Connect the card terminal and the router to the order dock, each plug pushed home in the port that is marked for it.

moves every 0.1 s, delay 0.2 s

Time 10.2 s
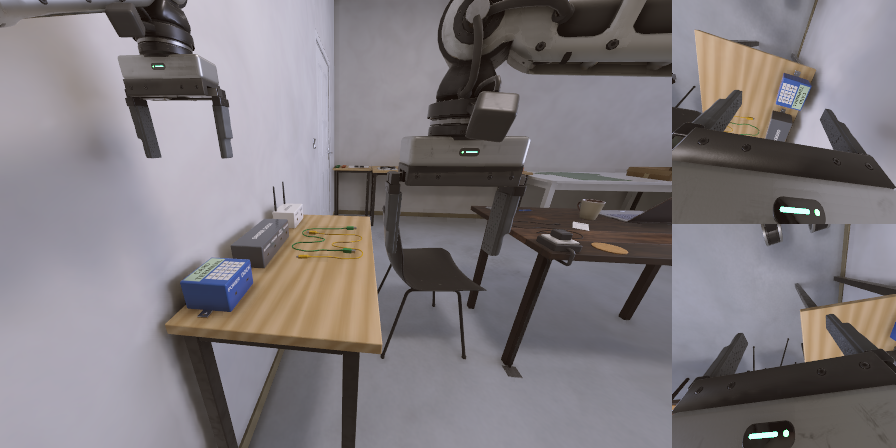C520 R530531312500600500400500504110e588490271 L439506343500600500400500504110e429485280 E503520

hold
E489508
E465529
E435553
E416568
E418566
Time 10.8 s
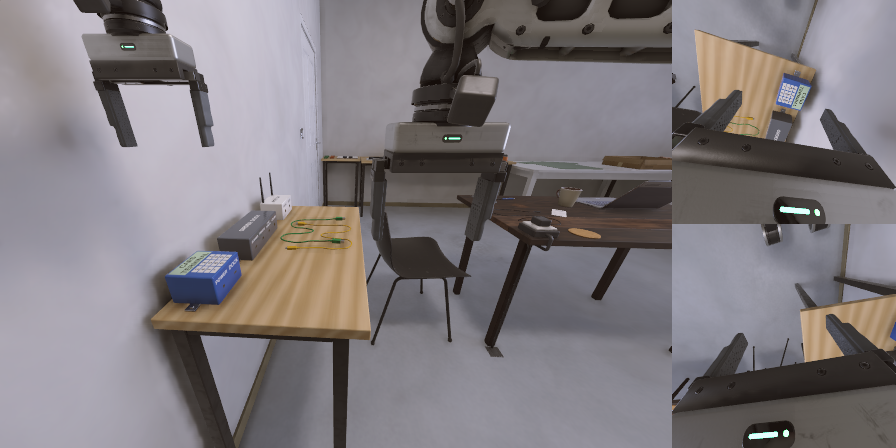C526 R519529316500600500400500492110e582488283 L425503335500600500400500491110e423483271 E495526

E442547
hold
hold
hold
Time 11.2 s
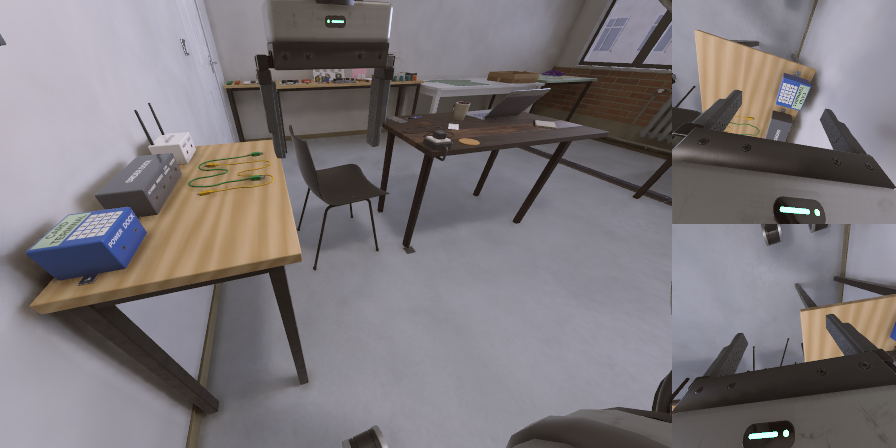C540 R493524320500600500407500463110e562482306 L397498311500600500407500463110e413477250 E479540

hold
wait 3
B500500497
B500500490
B500500480
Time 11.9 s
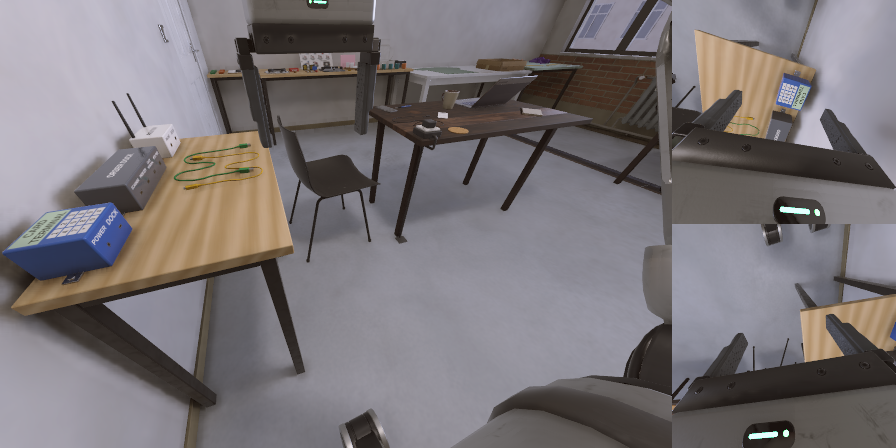C540 R492523320500600500407500462110e562482307 L397498310500600500407500462110e413477249 E478540

B500500471
R501500500 L501500501 B500500464
B500500456
B500500449
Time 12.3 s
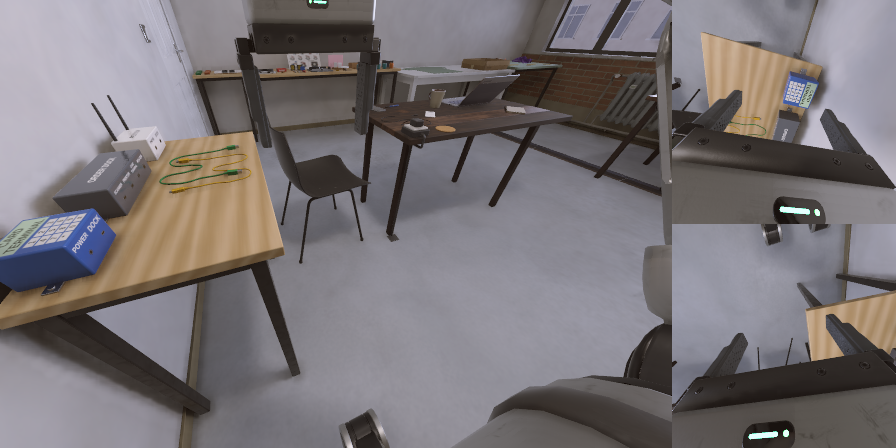C540 R492523320500600500407500462110e562482307 L397498311500600500407500462110e413477249 E478540

B500500442
B500500437
R501500500 L501500501 B500500432
B500500427
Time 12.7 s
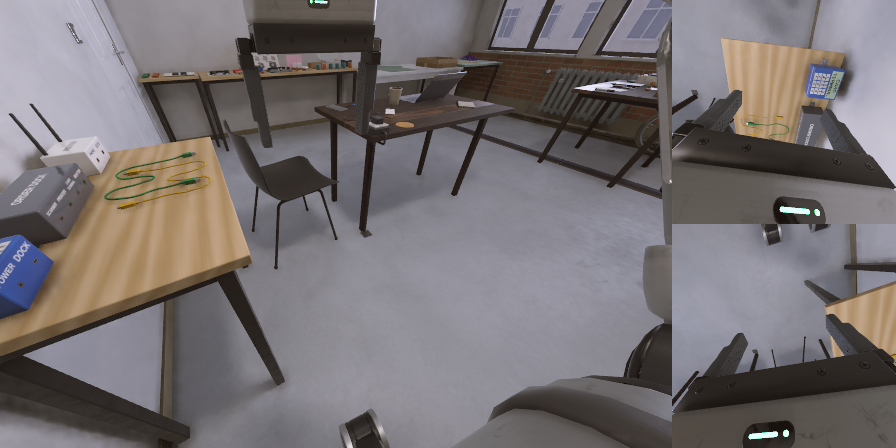C540 R492523320500600500407500462110e562482307 L397498311500600500407500462110e413477249 E478540

B500500424
B500500422
B500500421
B500500420
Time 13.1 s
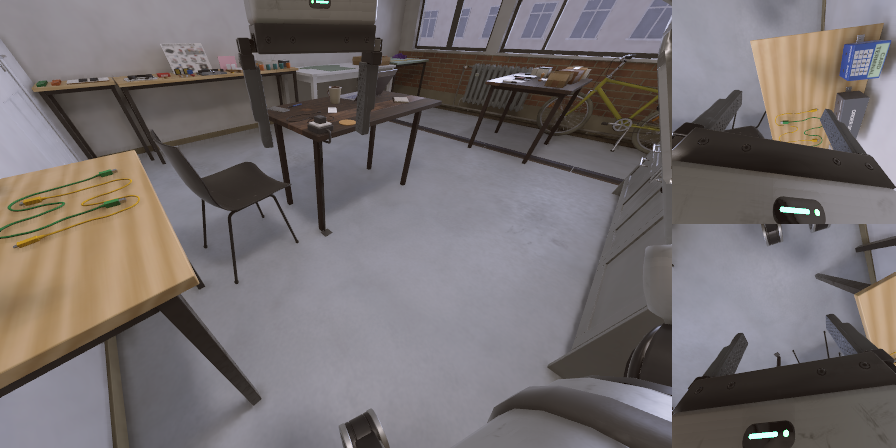C540 R492523320500600500407500462110e562482307 L397498311500600500407500462110e414477250 E478540

B500500420
B500500422
B500500425
B500500428
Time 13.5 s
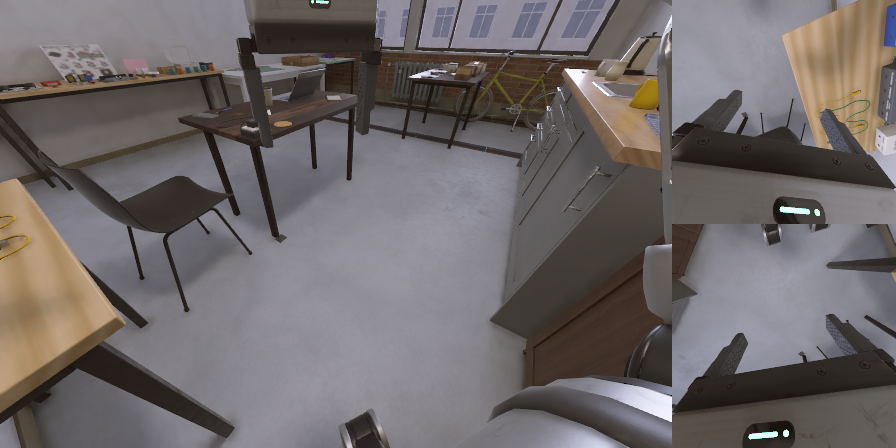C540 R492523320500600500407500462110e565482305 L397498311500600500407500462110e414477252 E478540

B500500432
B500500438
B500500444
B500500450
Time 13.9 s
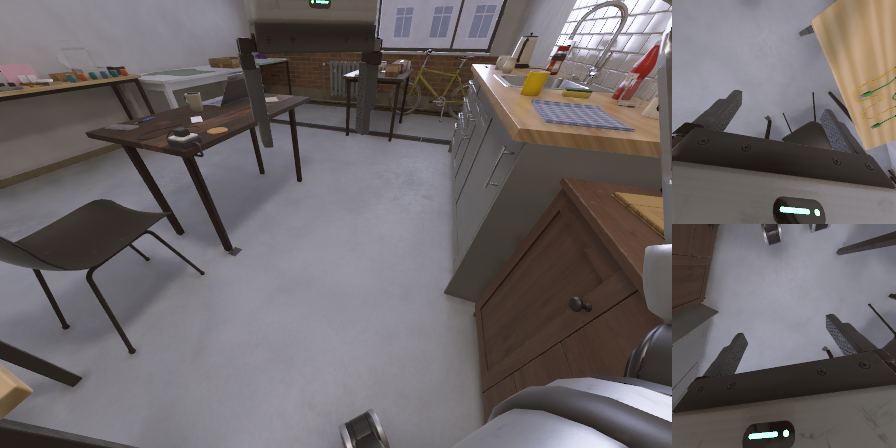C540 R492523320500600500407500462110e564482305 L397498311500600500407500462110e414477252 E478540

L499500499 B500500457
R499500500 B500500465
B500500473
B500500482
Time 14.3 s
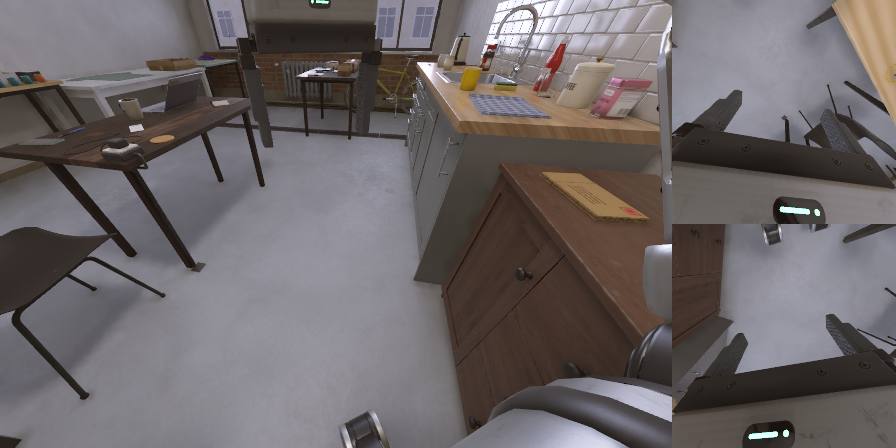C540 R492523320500600500407500462110e562482307 L397498311500600500407500462110e413477249 E478540

B500500491
R499500500 L499500499 B502500498
B509500500
B518500500
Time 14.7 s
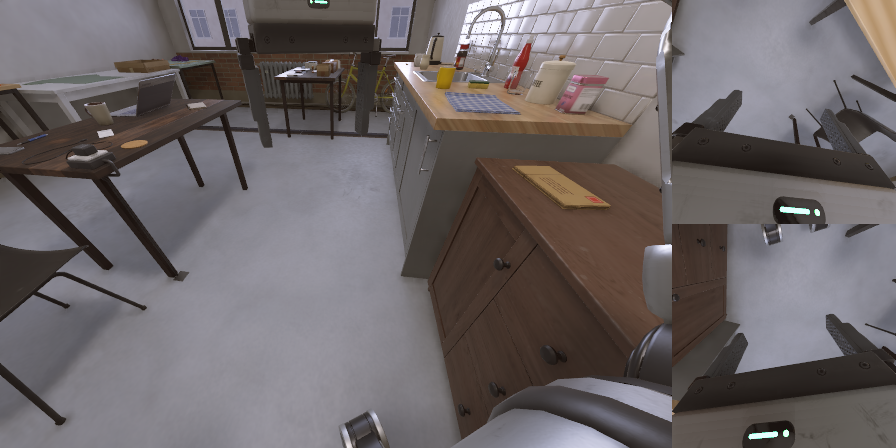C540 R492523320500600500407500462110e562482307 L397498311500600500407500462110e413477249 E478540

B528500500
B536500500
B544500500
B551500500
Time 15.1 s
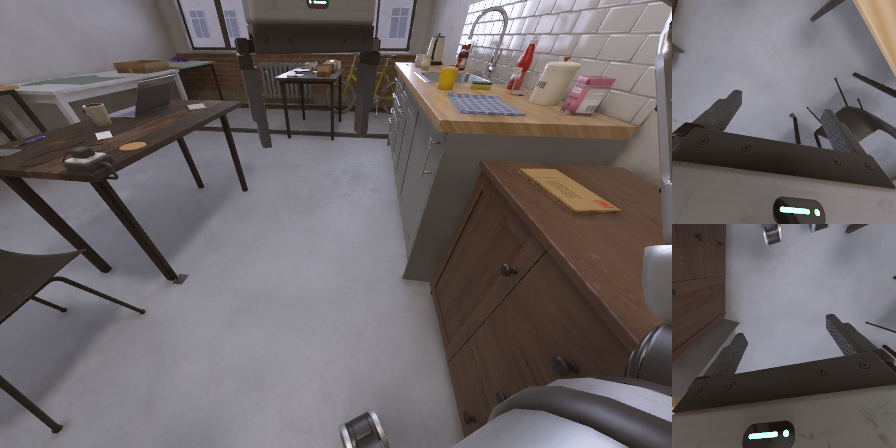C540 R492523320500600500407500462110e562482307 L397498310500600500407500462110e413477249 E478540

B557500500
B561500500
B565500499
B567500499
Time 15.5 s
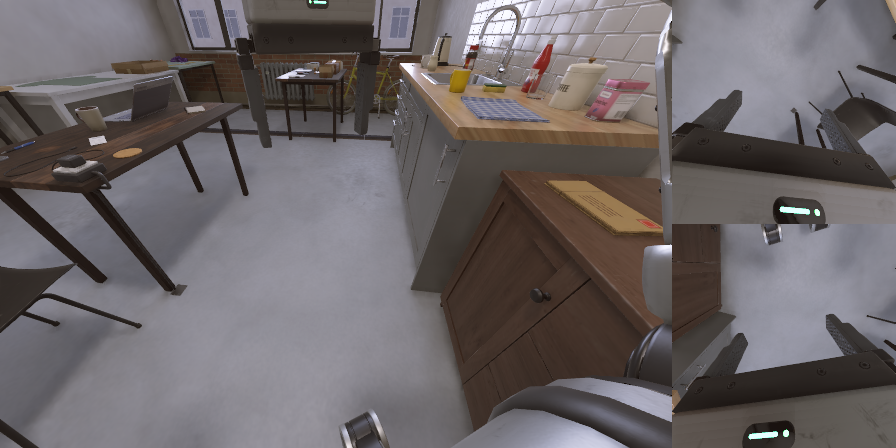C540 R492523320500600500407500462110e562482307 L397498310500600500407500462110e413477249 E478540

B567500500
B567500500
B565500500
B561500500
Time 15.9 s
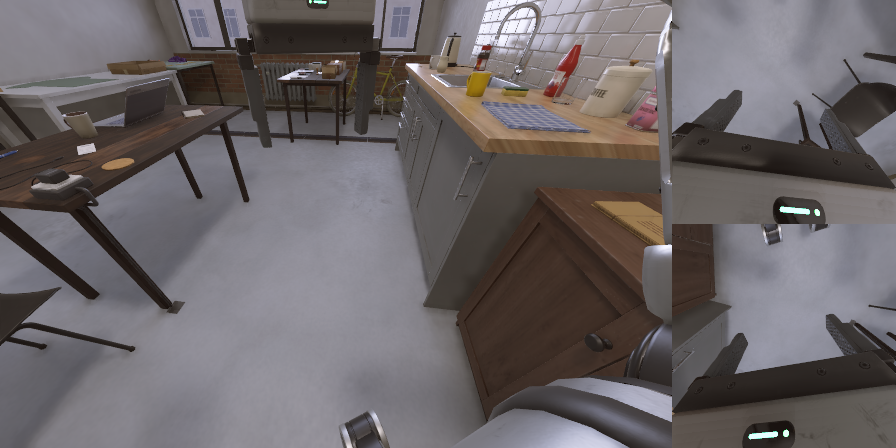C540 R492523320500600500407500462110e562482307 L397498311500600500407500462110e413477249 E478540

B557500500
B551500500
B545500500
B537500500
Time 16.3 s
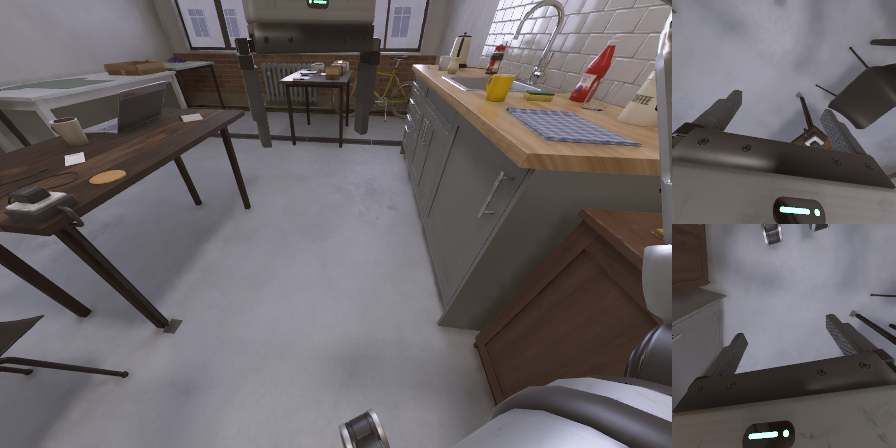C540 R492523320500600500407500462110e561482309 L397498311500600500407500462110e412477251 E478540

B528500500
B519500500
B510500500
B503500501
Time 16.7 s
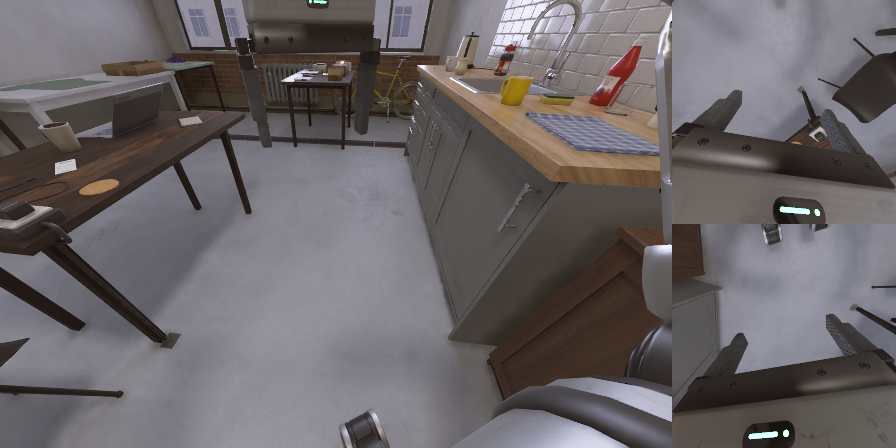C540 R492524320500600500407500462110e562482307 L397498311500600500407500462110e413477249 E478540

B502500504
B504500508
B506500513
B509500517
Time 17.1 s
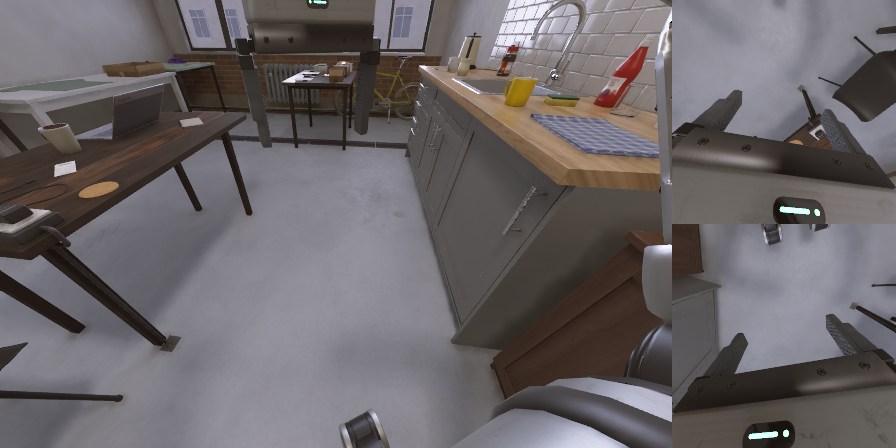C540 R492523320500600500407500462110e562482307 L397498310500600500407500462110e413477249 E478540

B511500521
L499500500 B513500525
B515501529
B518501533
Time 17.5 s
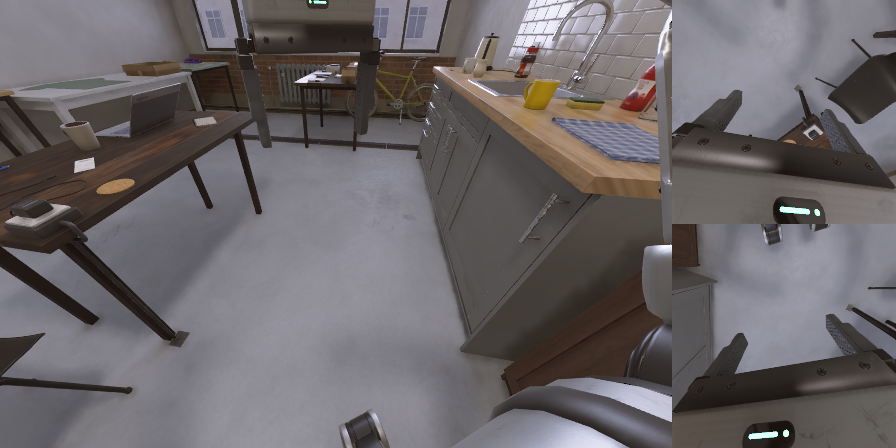C540 R492523320500600500407500462110e562482307 L396498310500600500407500462110e413477249 E478540

R499500500 B519501538
B521500542
B523501545
B524501548
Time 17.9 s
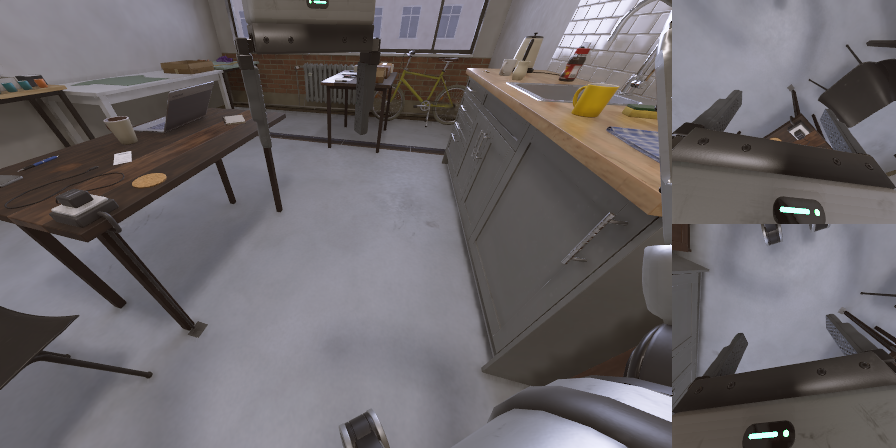C540 R492523320500600500407500462110e562482307 L396498310500600500407500462110e413477249 E478540

L499501500 B526501552
B528501555
B530502558
R499500500 B531502562
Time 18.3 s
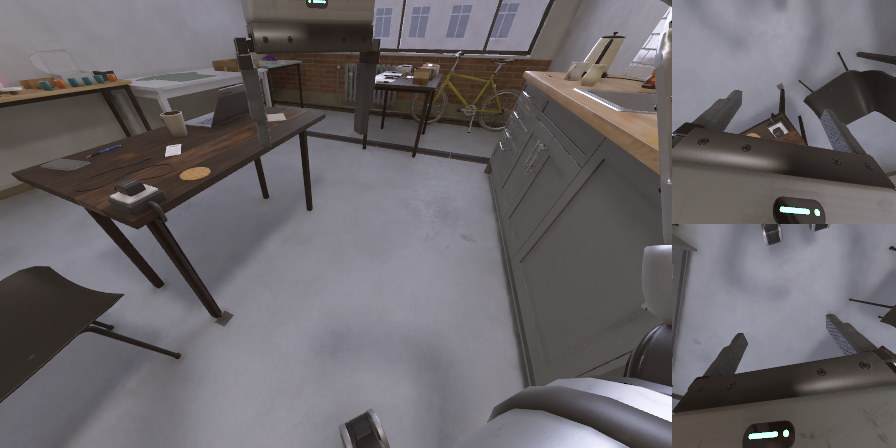C540 R492523320500600500407500462110e561482307 L396498310500600500407500462110e413477249 E478540

B532502565
B534502567
B535502570
B537502572
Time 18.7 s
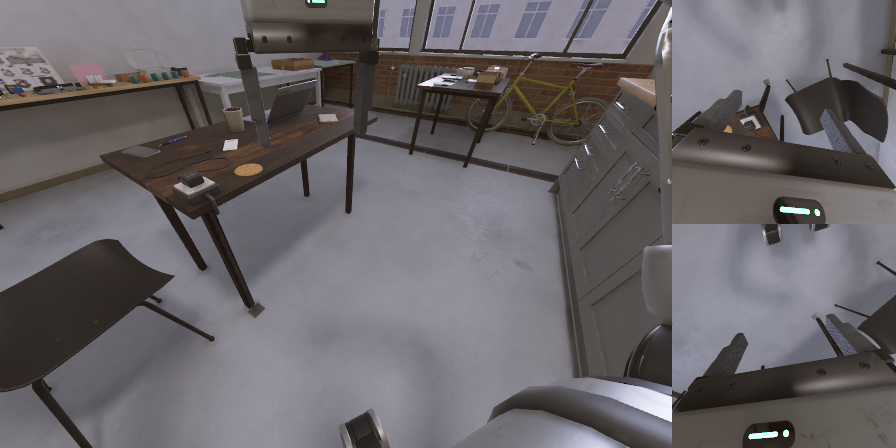C540 R492523320500600500407500462110e558482310 L396498310500600500407500462110e411477248 E478540

B538503574
L500500499 B539503577
L499500499 B539503579
B540503580
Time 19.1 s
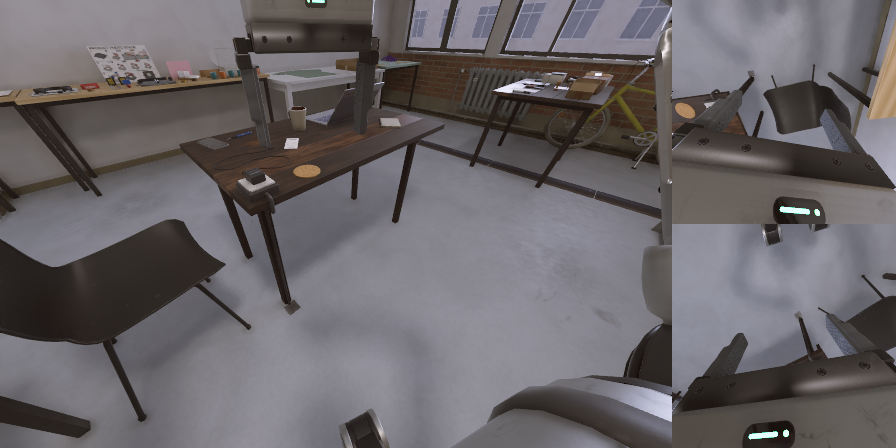C540 R492523320500600500407500462110e558482310 L396498310500600500407500462110e411477248 E478540

B541503581
B542503582
B542503583
B542504585
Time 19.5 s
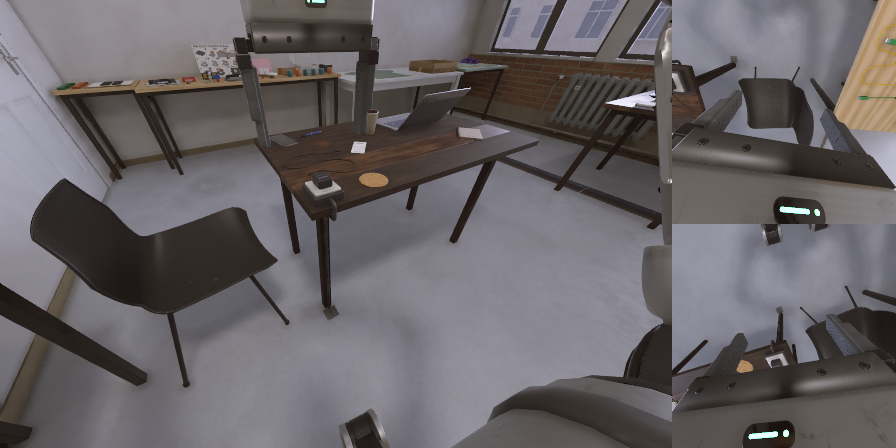C540 R492523320500600500407500462110e558482311 L396498310500600500407500462110e411477248 E478540

B542504585
R499500500 B543503585
B543503585
B543503586
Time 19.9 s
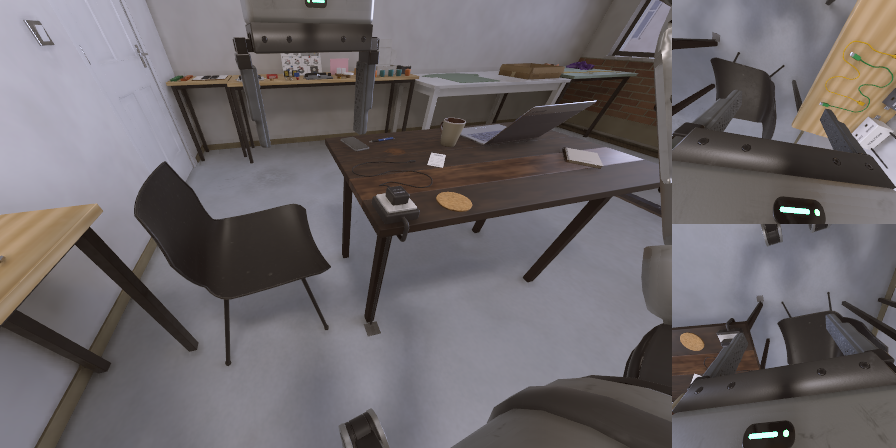C540 R492523320500600500407500462110e558482311 L396498310500600500407500462110e411477248 E478540

B543504585
B543504585
B542503584
B541503583
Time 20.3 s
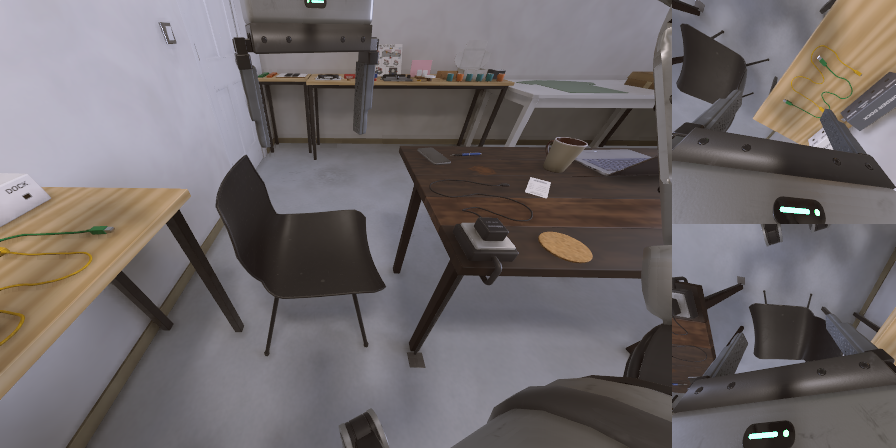C540 R491523320500600500407500462110e561482307 L396498310500600500407500462110e413477248 E478540

B541503581
B541503580
B540503579
B539503577
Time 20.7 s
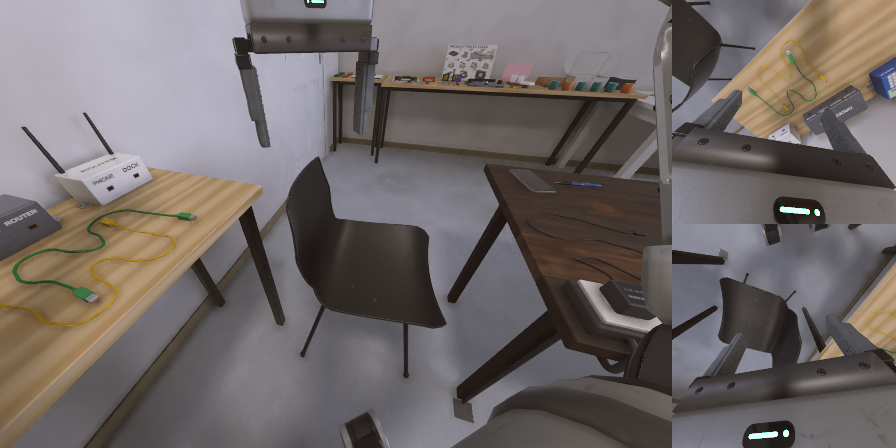C540 R491523320500600500407500462110e558482311 L396498310500600500407500462110e411477248 E478540

R500500499 B537502575
B536502573
B536502570
L500500500 B535502568
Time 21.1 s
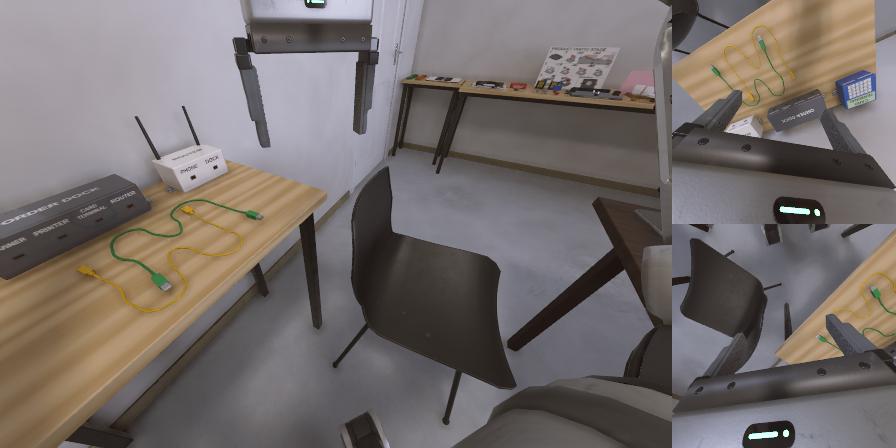C540 R492523320500600500407500462110e558482310 L396498310500600500407500462110e411477248 E478540

B533502565
B531502562
B530502559
B528502556
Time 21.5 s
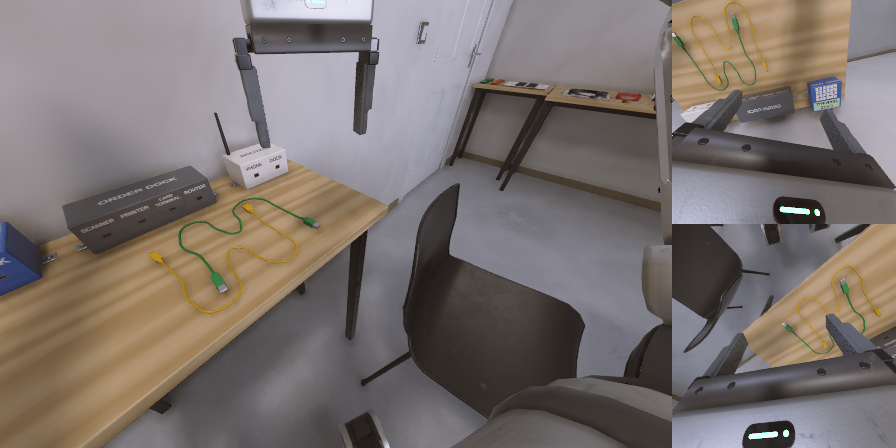C540 R492523320500600500407500462110e561482307 L396498310500600500407500462110e413477249 E478540

B526501553
B525501550
B523501546
B521501542
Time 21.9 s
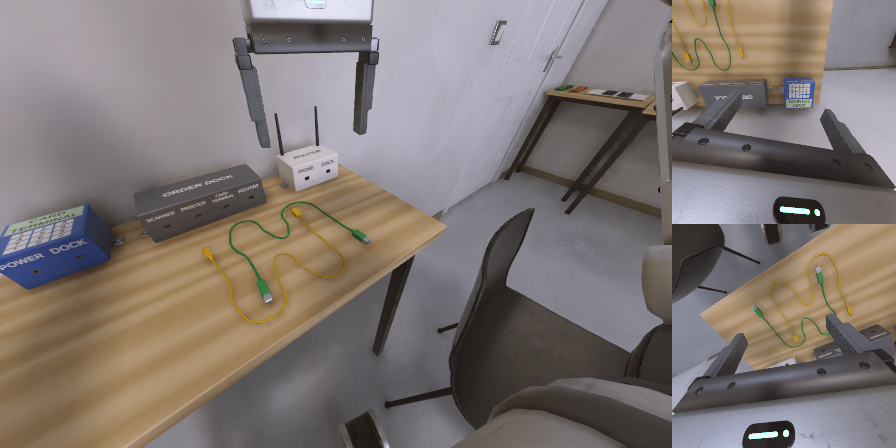C540 R492523320500600500407500462110e559482309 L396498310500600500407500462110e412477248 E478540

L501500500 B519501538
R501500500 B518500534
B516500530
B513500526
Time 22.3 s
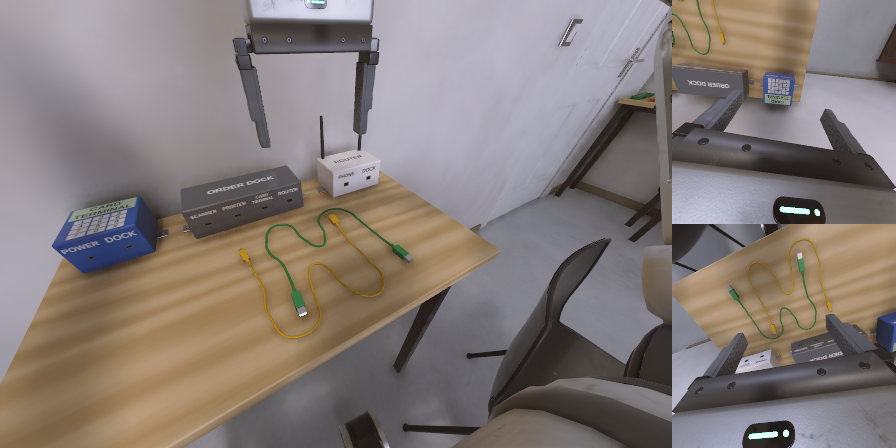C540 R492523320500600500407500462110e562482307 L396498310500600500407500462110e413477249 E478540

B511500522
B509500518
R501500500 L501500501 B507500514
B505500510
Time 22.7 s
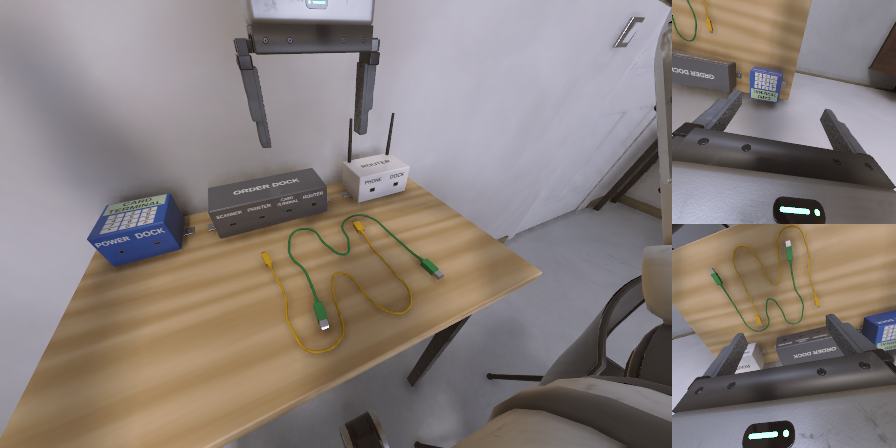C540 R492524320500600500407500462110e562482307 L396498310500600500407500462110e413477249 E478540

B502500505
hold
hold
hold
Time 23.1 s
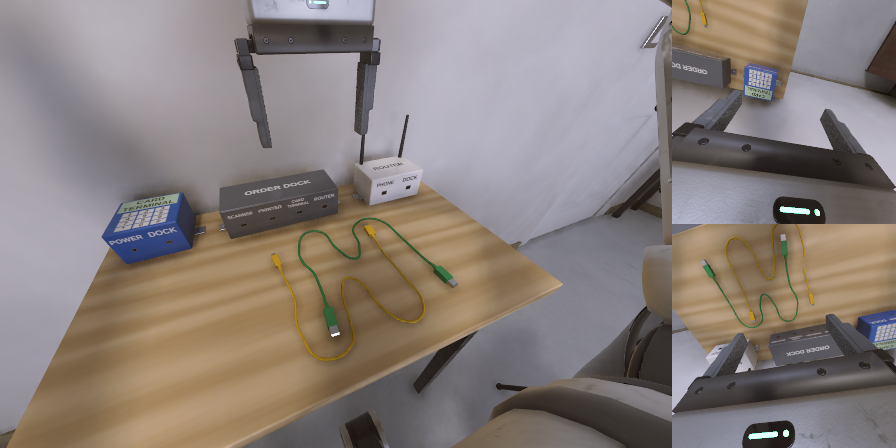C540 R492524320500600500407500462110e562482307 L397498310500600500407500462110e413477249 E478540

hold
R501507496500512500491
R501513492500525500482
R501515491500530500500
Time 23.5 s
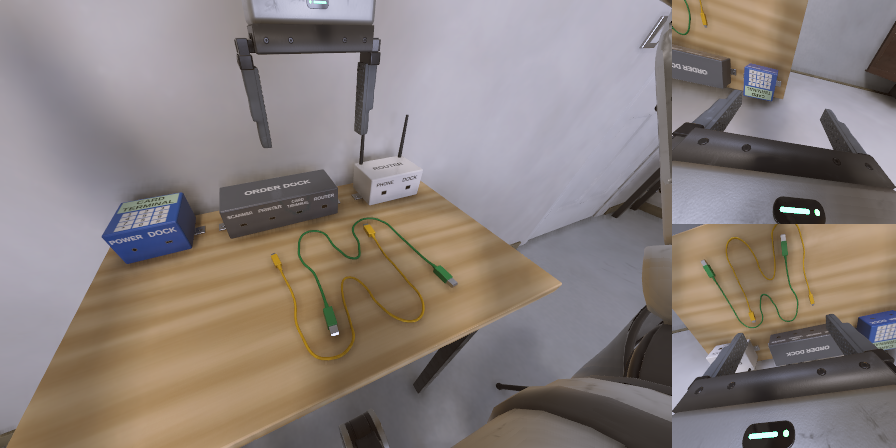C540 R492524320500600500406500465110e562482307 L397498310500600500407500462110e413477249 E478540

R502516491500530500491e504494493
R502516491500530500500e504493492
R501515491500530500491e503494493
R501515491500530500500e502494494
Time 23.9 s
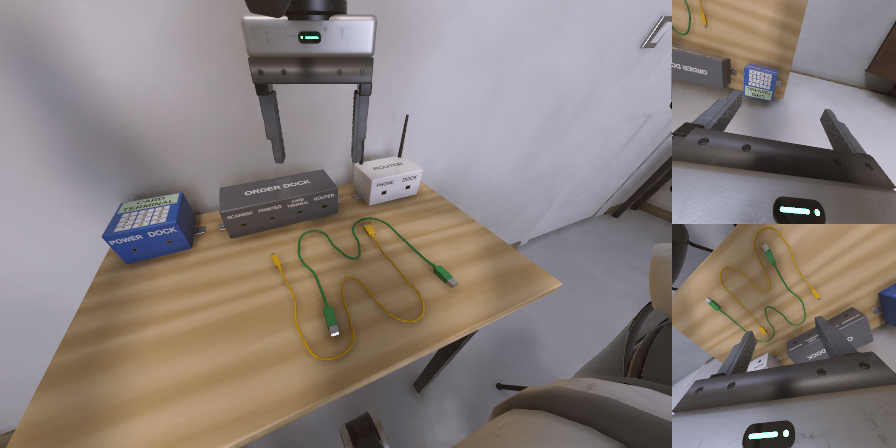C540 R493532315500600500401500515083e564480304 L397498310500600500407500462110e413477249 E478540

R502515490500529500492e502494493
R502515490500529500500e501494493
R502516491500530500491e500493493
R501516491500530500500e500494494
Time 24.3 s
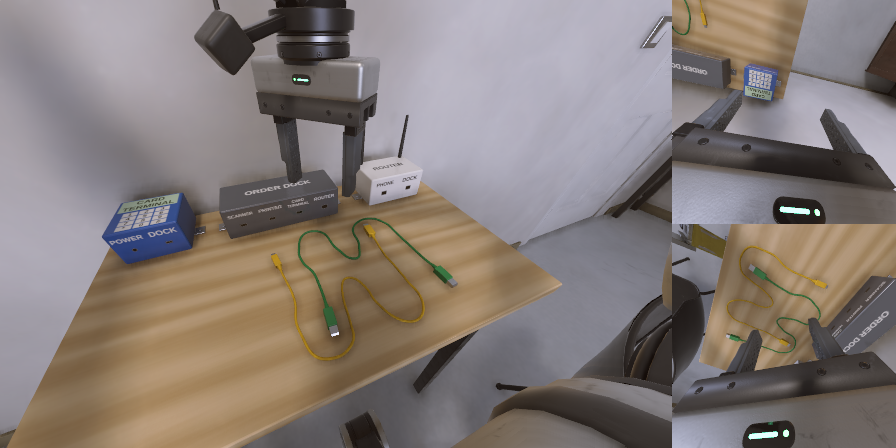C540 R493538311500600500414500552066e565477301 L397498310500600500407500462110e413477249 E478540

R501515491500530500491e501500500
R502515491500530500500
R502515491500530500491e500499499
R501515491500530500500e500502502
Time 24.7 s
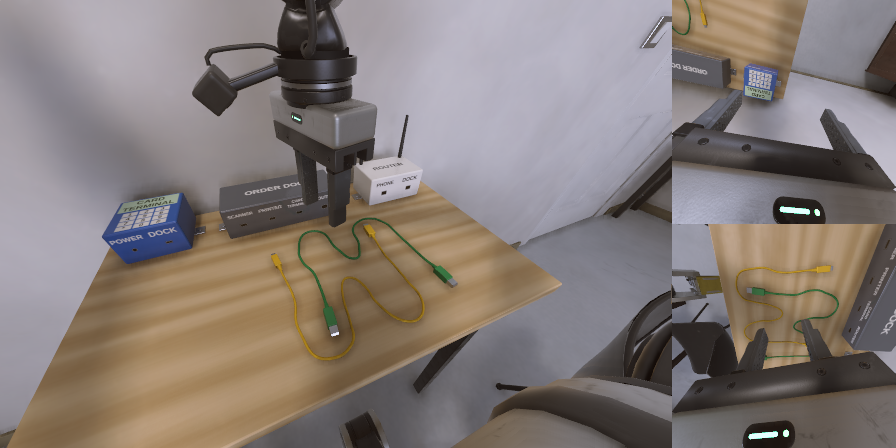C540 R494545307500600500447500585048e564476300 L397498310500600500407500462110e413477249 E478540

R501516491500530500491e500504504
R502516491500529500500e499500501
R502515490500529501500e499501502
R501515491500530500500e497499500
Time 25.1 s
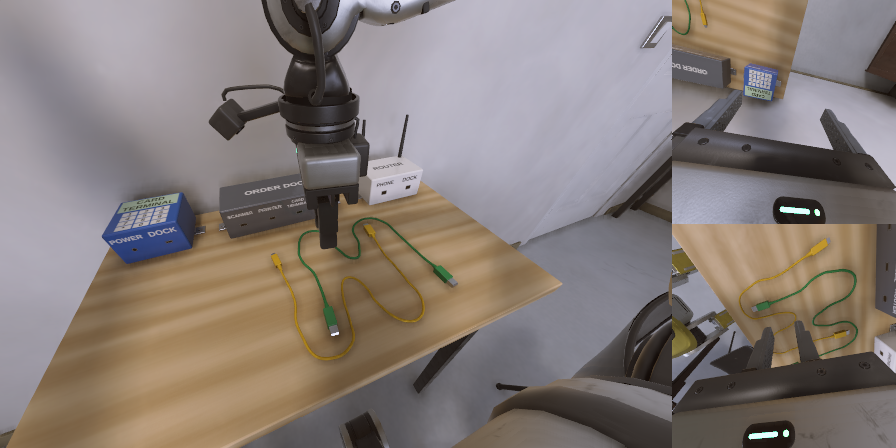C540 R495553303501600500495500600030e564476300 L397498310500600500407500462110e413477249 E478540

R501515491500530500500e494496497
R501515491500530500500e496499501
R502516491500530500500e495499501
R502516491500530500500e494500501
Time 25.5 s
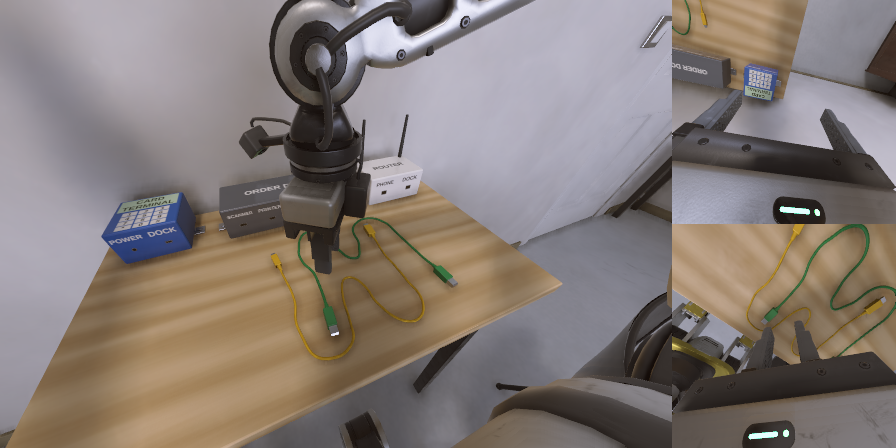C540 R496559299500600500540500592030e562476301 L397498310500600500407500462110e413477249 E478540

R501516491500530500500e494500502
R501516493500530500500
R501517494500530500500e490498500
R501517494500530500500e490500502
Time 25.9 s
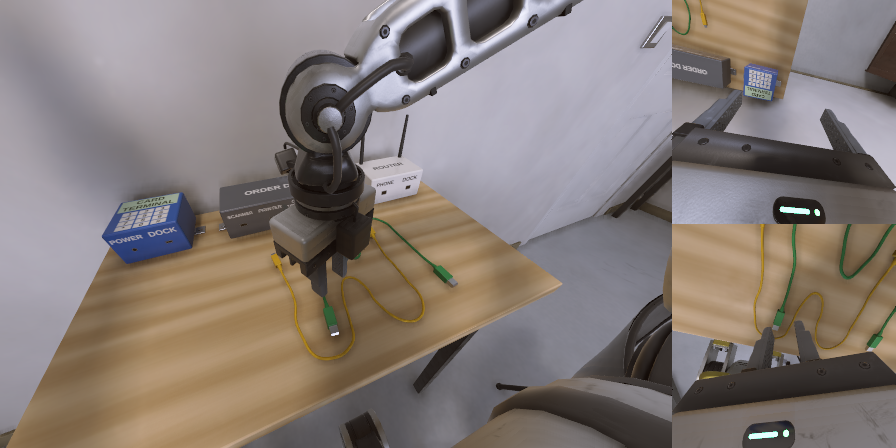C540 R496566295500600500572500569030e558475300 L397498310500600500407500462110e413477249 E478540

R501518496500528500500e488499500
R500520497500518500500e485499500
R500520498500507500500e485501503
R500513500500502500500
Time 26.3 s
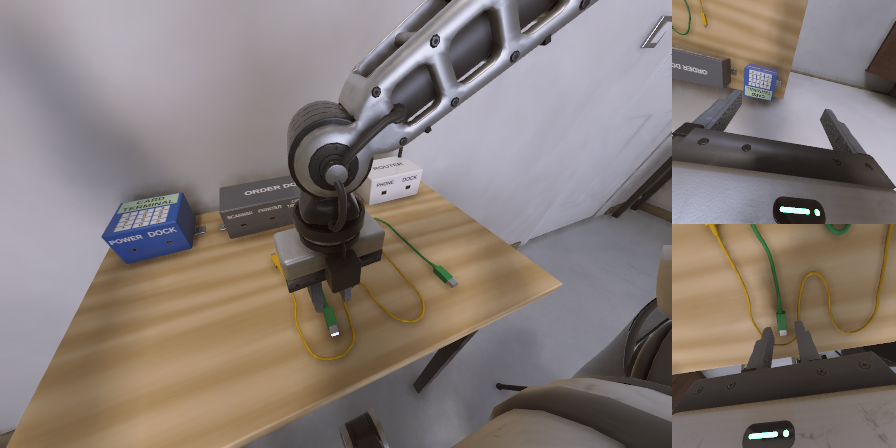C540 R497575293500600500595500532030e552475301 L397498310500600500407500462110e413477249 E478540

R500505500
hold
hold
hold
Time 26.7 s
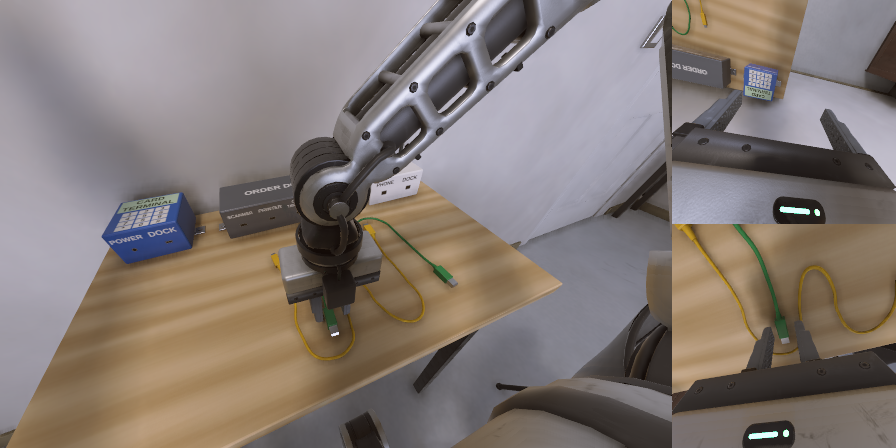C540 R497579293500600500596500530030e550476302 L397498310500600500407500462110e413477249 E478540

R499507499
R498513498500499500500
R498514498
R499511498
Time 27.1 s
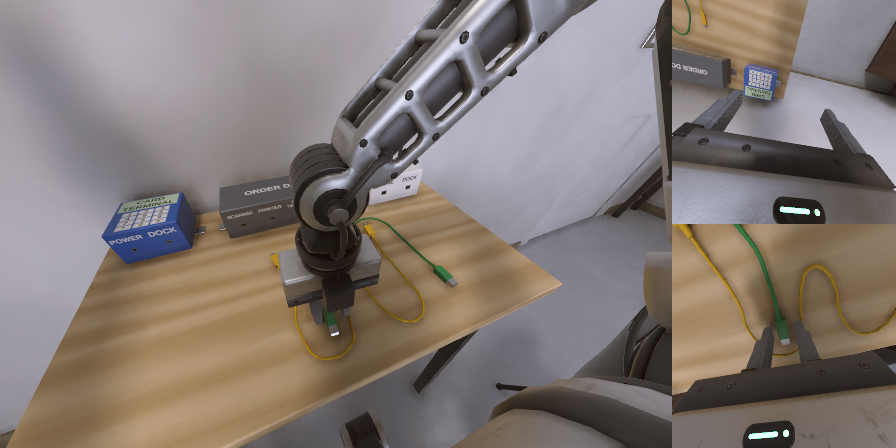C540 R496581292500600500595500530030e547476302 L397498310500600500407500462110e413477249 E478540

R500506499
R500506500500500500471
hold
hold
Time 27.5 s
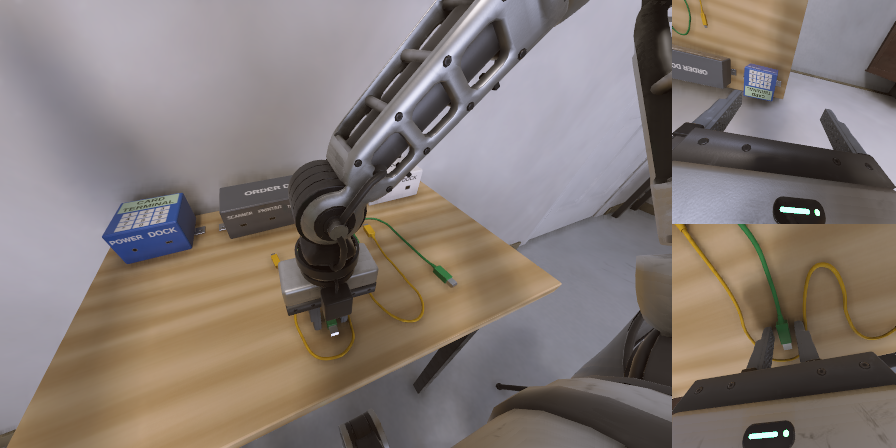C540 R496583292500600500595500531023e545477303 L397498310500600500407500462110e413477249 E478540

hold
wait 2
R501492500
R501478501500499500500
R505469506500490500500
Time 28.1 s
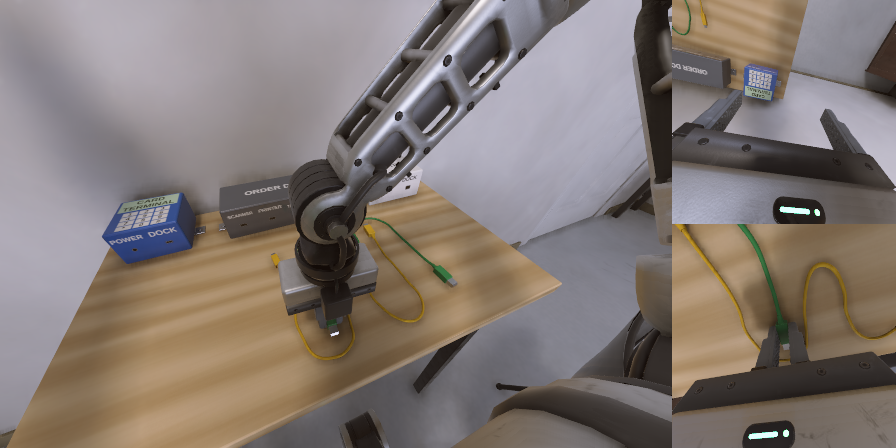C540 R496582292500600500595500530014e547476302 L397498310500600500407500462110e413477249 E478540

R509470511500481500500
R513480515500474500500
R515489518500470500500
R516496519500469500500
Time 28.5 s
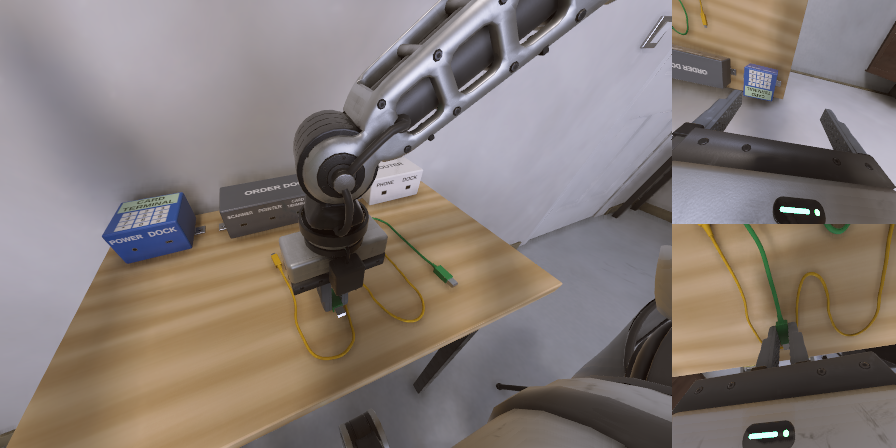C540 R499571295500600500587500549014e561478303 L397498310500600500407500462110e413477249 E478540

R517500519500469500500
R517501520500469499500e527526511
R517501520500469499500
R517501520500469500500
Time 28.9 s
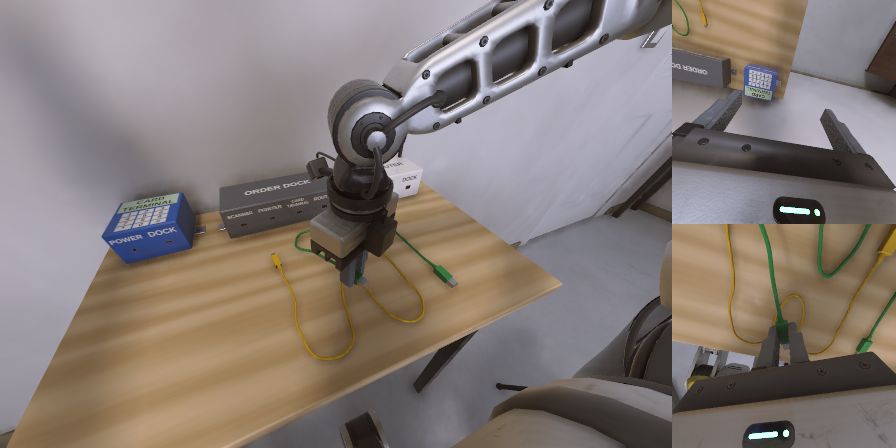C540 R507569305500600500550500586014e574488307 L397498310500600500407500462110e413477249 E478540

R517501520501468500500
R517501520501468500500e522523502
R516501520500469500500e520523502
R517501520500469500500
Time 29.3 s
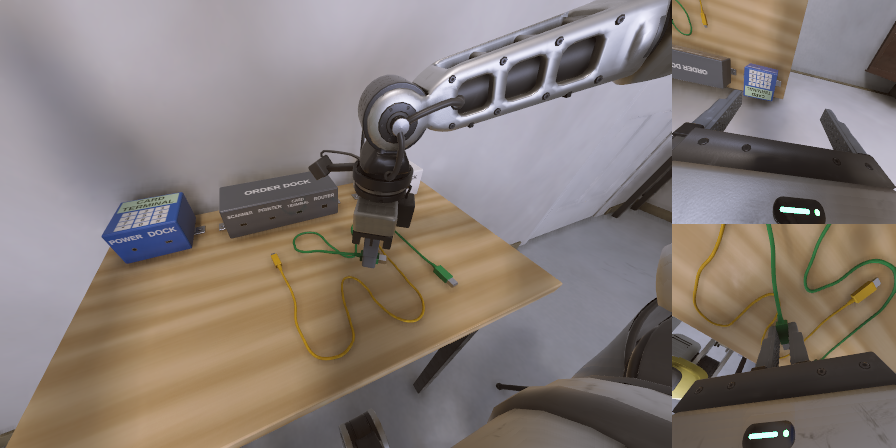C540 R514569313500600500510500599014e585498308 L397498310500600500407500462110e413477249 E478540

R517501519500469500500
R516501519500469500500
R516501520500468500500
R517501520500468499500
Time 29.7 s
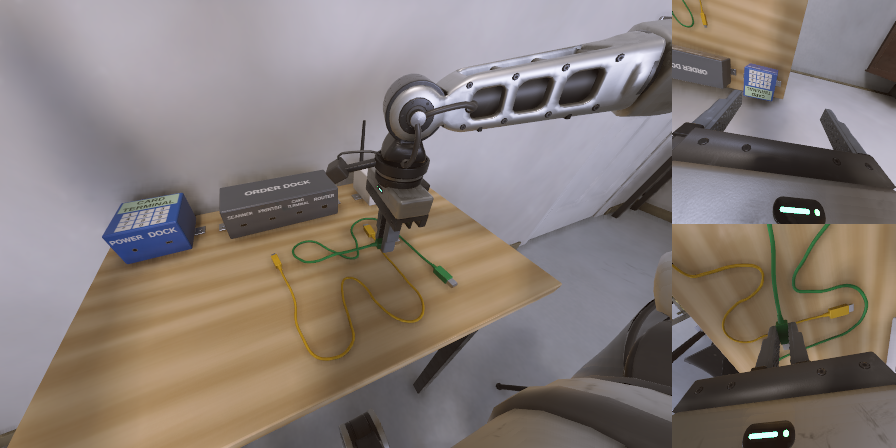C540 R521570322500600500464500593014e592506307 L397498310500600500407500462110e413477249 E478540

R517501520500469500500e509507495
R517501520501469500500e508506495
R517501520501468500500e508508496
R517501519500468500500e506507497
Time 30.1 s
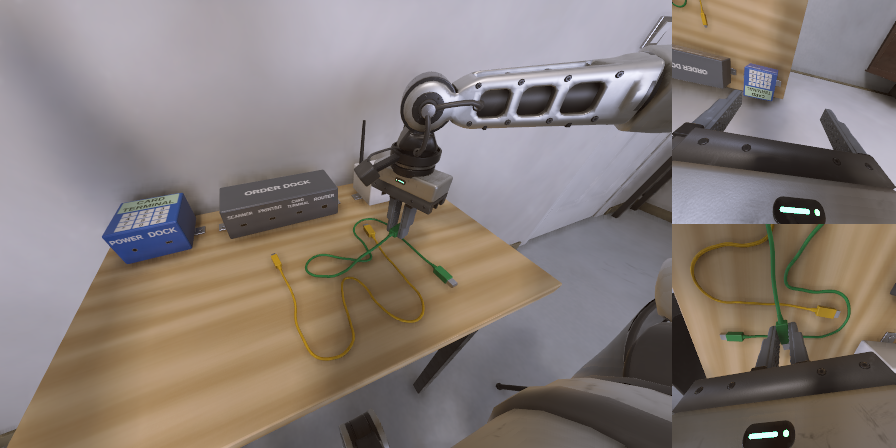C540 R528570331500600499425500566014e596509306 L397498310500600500407500462110e413477249 E478540

R517501519500469500500
R517501520500469500500
R517501520500468500500
R516501520500468500500
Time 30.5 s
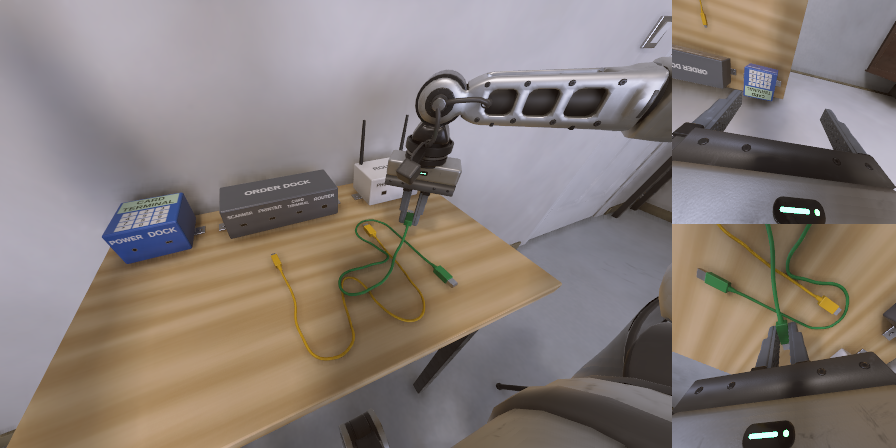C540 R536571340500600500403500524014e599513304 L397498310500600500407500462110e413477249 E478540

R517501520501469500500
R519502523501472499500
R520503527500477499500e498500502
R516508534500487500500e491498508
